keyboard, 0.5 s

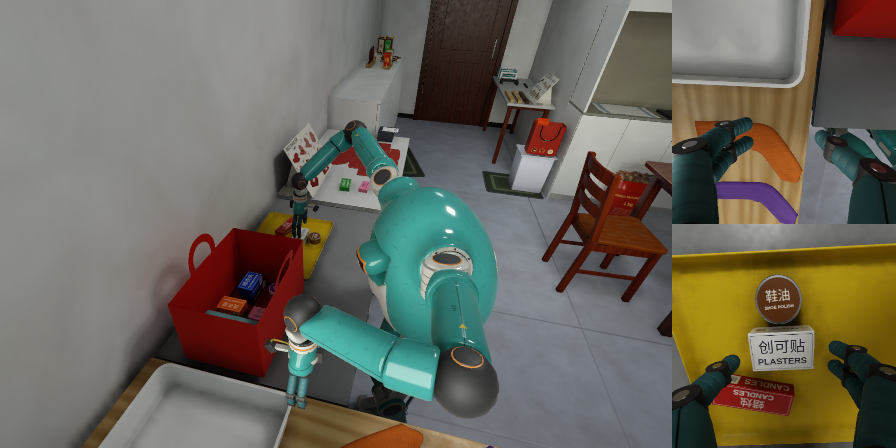R -131 917 1297, 0 100 0, -23 0 -97, 97, tips 0 -58 145, 12 56 146, -12 57 147. L -49 755 456, 0 100 0, 25 0 97, 68, tips 0 43 146, 12 -42 147, -12 -42 147. Base. Camera 986, 2 57 82, 100 -3 0

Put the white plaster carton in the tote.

R> f15 w2
